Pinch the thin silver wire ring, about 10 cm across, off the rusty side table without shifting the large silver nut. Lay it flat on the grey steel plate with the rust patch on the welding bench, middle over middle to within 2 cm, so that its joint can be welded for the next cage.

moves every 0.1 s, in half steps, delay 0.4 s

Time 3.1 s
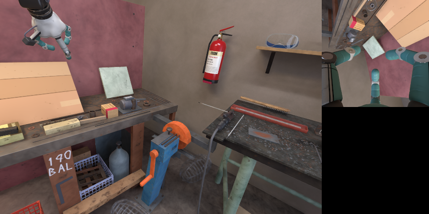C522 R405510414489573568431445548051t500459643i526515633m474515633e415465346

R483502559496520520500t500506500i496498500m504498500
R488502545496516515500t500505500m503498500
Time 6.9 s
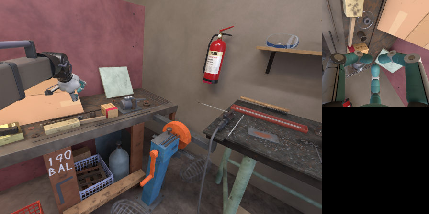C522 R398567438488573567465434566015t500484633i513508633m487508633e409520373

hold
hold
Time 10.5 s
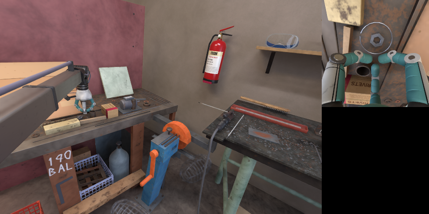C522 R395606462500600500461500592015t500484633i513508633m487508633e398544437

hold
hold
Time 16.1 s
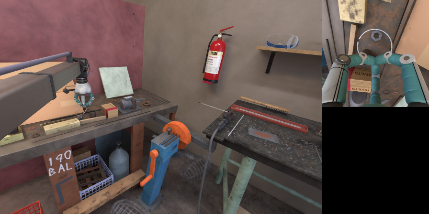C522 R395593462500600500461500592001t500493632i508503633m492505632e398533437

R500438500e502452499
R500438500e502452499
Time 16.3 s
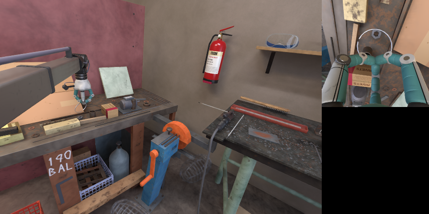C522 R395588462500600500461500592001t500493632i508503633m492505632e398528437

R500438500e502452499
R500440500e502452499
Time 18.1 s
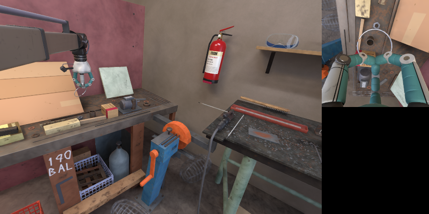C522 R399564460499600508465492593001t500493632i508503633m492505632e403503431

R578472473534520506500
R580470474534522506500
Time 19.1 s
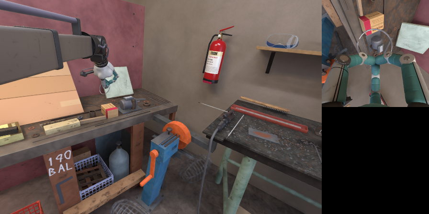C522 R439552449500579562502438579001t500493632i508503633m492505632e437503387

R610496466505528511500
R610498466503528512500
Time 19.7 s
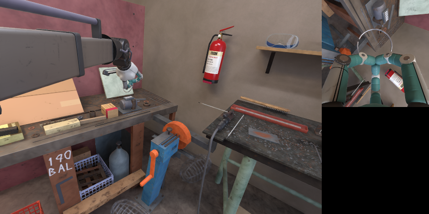C522 R471545439511568572529428563001t500493632i508503633m492505632e460503371

R611500468503528512500
R611498468503528512500
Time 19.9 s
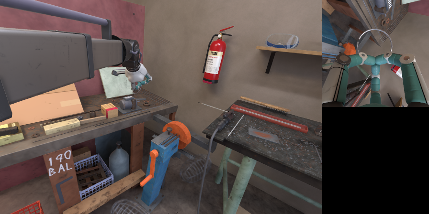C522 R483545436515568572538429559001t500493632i508503633m492505632e468503368

R610498466505528511500
R610498466505528511500
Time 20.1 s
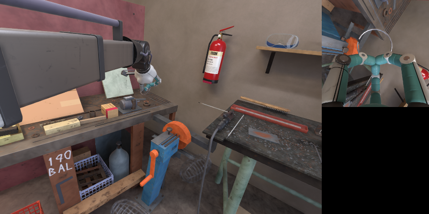C522 R497545432519568571548431554001t500493632i508503633m492505632e479503365

R611500468505526511500
R611500468505526511500
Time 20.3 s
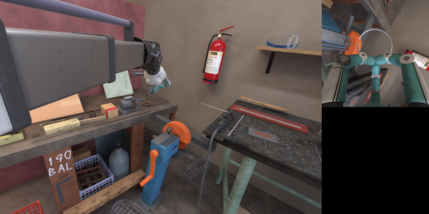C522 R505545429522568570554432550001t500493632i508503633m492505632e483503364

R611500468507528510500
R610498466507528510500
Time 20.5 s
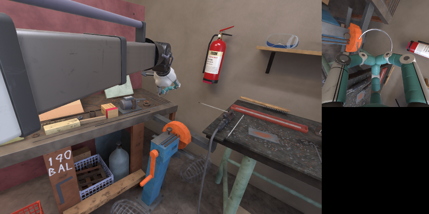C522 R516545426526568568562434543001t500493632i508503633m492505632e491503361

R609498469507526510500
R611498468507526510500
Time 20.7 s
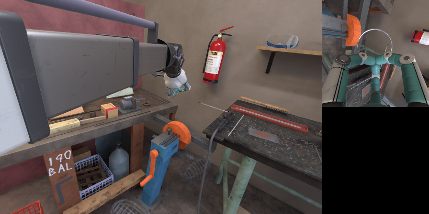C522 R530545422530568567569436534001t500493632i508503633m492505632e503503358

R611502468505526511500
R611506468501526513500
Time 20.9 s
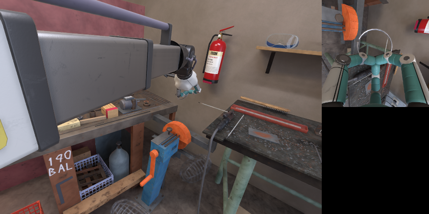C522 R539545419533568566573438528001t500493632i508503633m492505632e507503357

R609512469499526516500
R609518469495526518500
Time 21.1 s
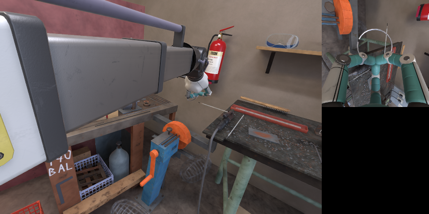C522 R550545416536568564578440519001t500493632i508503633m492505632e515503356

R609524469491526519500
R607530470488526521500
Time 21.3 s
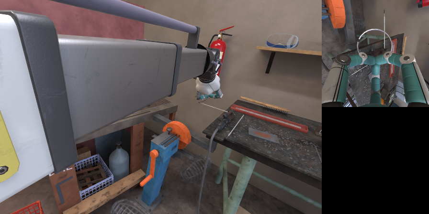C522 R561545413539568562581443511001t500493632i508503633m492505632e523503354

R606534472485526525500
R605536473483524525500
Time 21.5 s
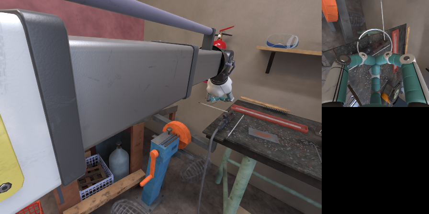C522 R572546409541570559585447503001t500493632i508503633m492505632e532503354

R600536473481524526500
R594534474481524526500
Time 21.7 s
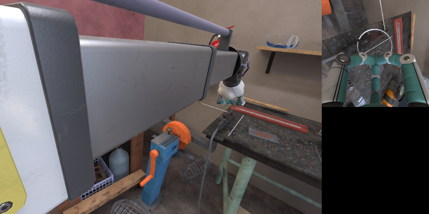C522 R586549405541575552589455495001t500493632i508503633m492505632e548503355

R592530475480522527500
R589528478480522527500
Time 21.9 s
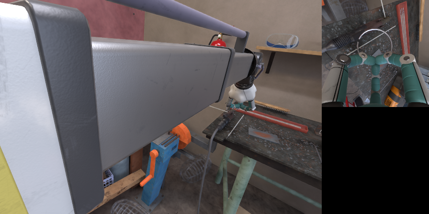C522 R597553402538581544592463489001t500493632i508503633m492505632e560503358

R579522481481520526500
R566516485483516521500
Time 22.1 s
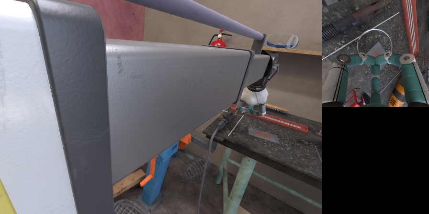C522 R607557399533587536594470484001t500493632i508503633m492505632e571503361

R550510488488512517500
R535506490490508511500
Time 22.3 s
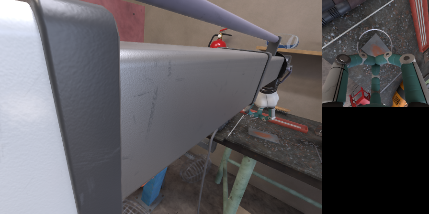C522 R613559397529591529595476480001t500493632i508503633m492505632e577503362

R519504493
R507500497498502501500
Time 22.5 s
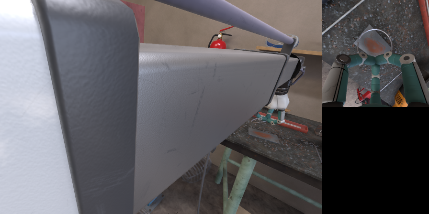C522 R622562395522595521595484474001t500493632i508503633m492505632e589503366

hold
hold
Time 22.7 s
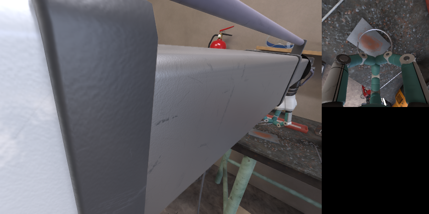C522 R628563393516598515595489470001t500493632i508503633m492505632e600503368

hold
R495502498499500503500
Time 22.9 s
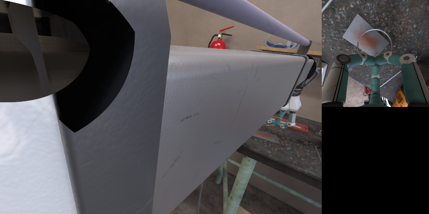C522 R629564392515598513595490469001t500493632i508503633m492505632e601503369

R489502496496500506500
R488502493494500507500
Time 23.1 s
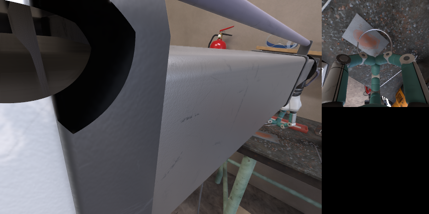C522 R629563392515598513594490469001t500493632i508503633m492505632e601503369

R489502492495500504500
R493502494497500504500
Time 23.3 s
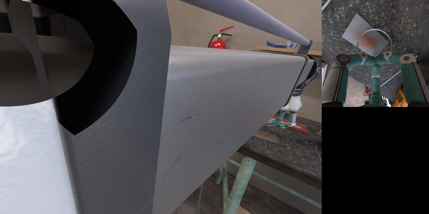C522 R629563392515598513594490469001t500493632i508503633m492505632e601503368

hold
hold
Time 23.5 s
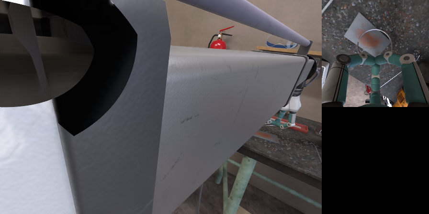C522 R628564392512599512595492469001t500493632i508503633m492505632e601503369

hold
hold
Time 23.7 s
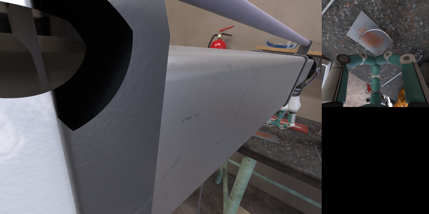C522 R627564391511599510595493469001t500493632i508503633m492505632e601503369

R500510500e499510498
R500526500e499526498
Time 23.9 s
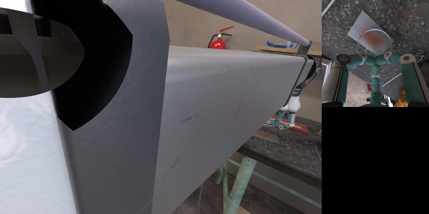C522 R627564391510599510595493469001t500493632i508503633m492505632e601503369

R500544500e500540500
R500554500e500548500
R500558500e501548502
R500558500e500548500
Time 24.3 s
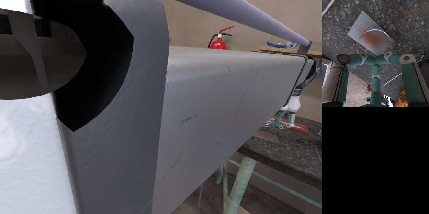C522 R627565391510599510595493469001t500493632i508503633m492505632e601504369

R500550500e497548499
R500534500t500505496i492497494m508494494e496534497
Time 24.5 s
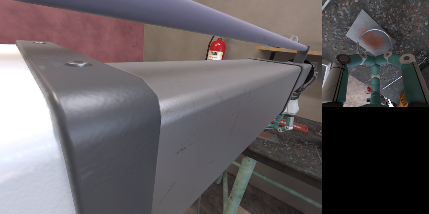C522 R627570391510599510595493469001t500493632i508503633m492505632e602510369

hold
Rt500505497i493498495m507495495
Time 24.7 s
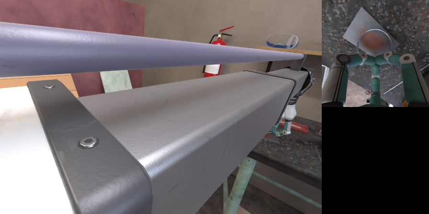C522 R627574391510599510595493469001t500493632i507503632m492505632e602513369

hold
hold
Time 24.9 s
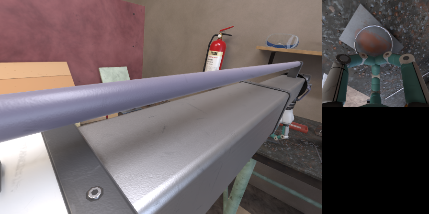C522 R627580391510599510595493469000t500493632i507502632m492506632e601520369

hold
Rt500503498i494498496m506495496
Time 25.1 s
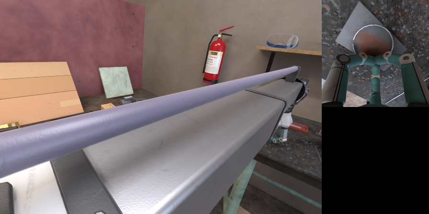C522 R627581391510599510595493469000t500493632i507502632m492506632e601520369

Rt500498499i499501498m501498498
Rt500492501i505505500m495502500
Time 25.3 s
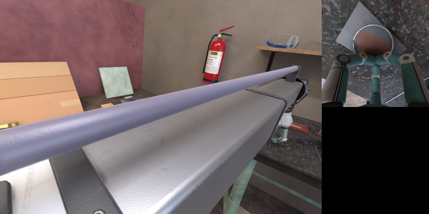C522 R627580391510599510595493469000t500493632i507502632m492506632e601520369

Rt500490501i507506500m493503501
Ri508506501m493504502
Rt500497500i504503501m496502501
hold
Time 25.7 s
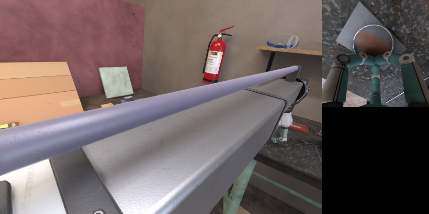C522 R627580391510599510595493469001t500492632i508503632m492505632e601520369

hold
hold
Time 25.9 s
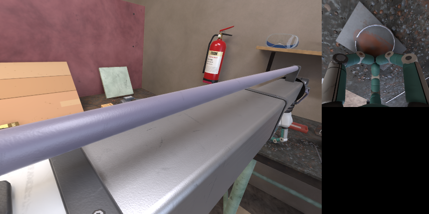C522 R627580391510599510595493469010t500486632i511506632m489507632e601520369

hold
R500496500
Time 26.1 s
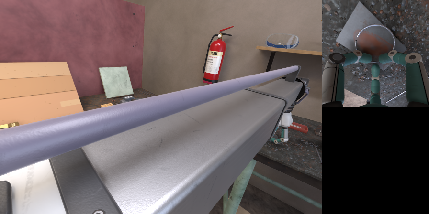C522 R627580391510599510595493469018t500483633i515509633m485509633e601520369

R500486500e499486498
R500472500e499472498
R499456498e497460499
R499444498e496454497
R500436500e496450495
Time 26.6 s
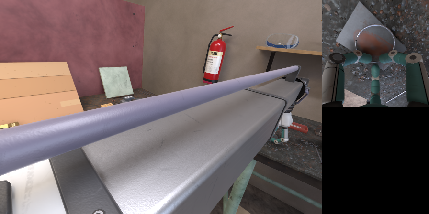C522 R627580391510599510595493469018t500483633i515509633m485509633e601519369

R500440500e497452499
R500440500e497452499
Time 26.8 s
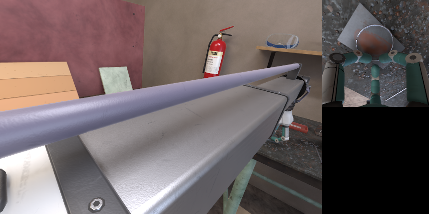C522 R627578391510599510595493469018t500483633i515509633m485509633e602517369

R500440500e498452501
R500438500e497452499
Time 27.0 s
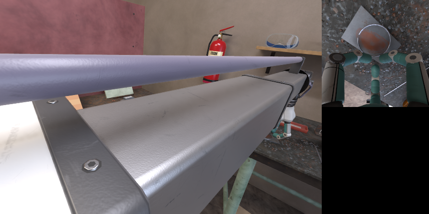C522 R627573390511599510595493469018t500483633i515509633m485509633e601512369

R500440500e498452501
R500440500e497452499
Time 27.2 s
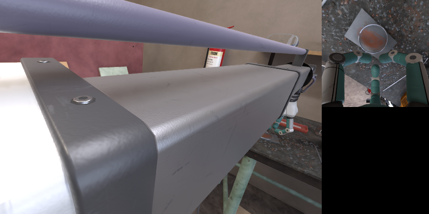C522 R627568391511599511595493469018t500483633i515509633m485509633e601507369

R500444500e500452500
R500452500e502452504
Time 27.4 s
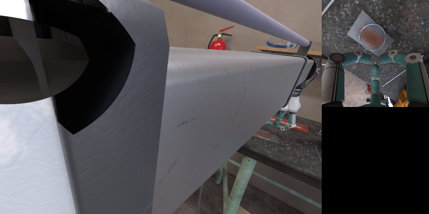C522 R627563390511599510595493469018t500483633i515509633m485509633e601502369

R500470500e501470502
hold
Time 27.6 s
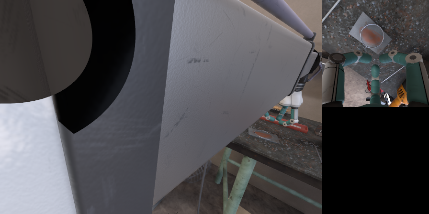C522 R627558390511599511595493469018t500483633i515509633m485509633e601497368

hold
hold
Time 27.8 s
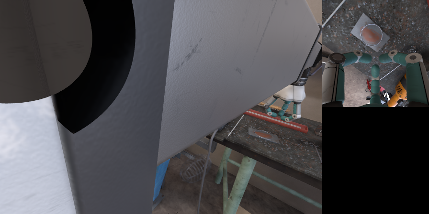C522 R627553391511599510595493469018t500483633i515509633m485509633e601492369

hold
hold
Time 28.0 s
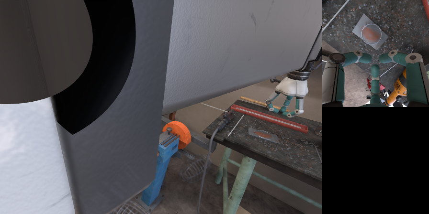C522 R627549390510599510595493469018t500483633i515509633m485509633e601488369

hold
hold
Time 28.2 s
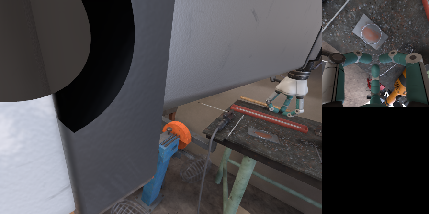C522 R627549391510599510595493469018t500483633i515509633m485509633e601488369

hold
hold
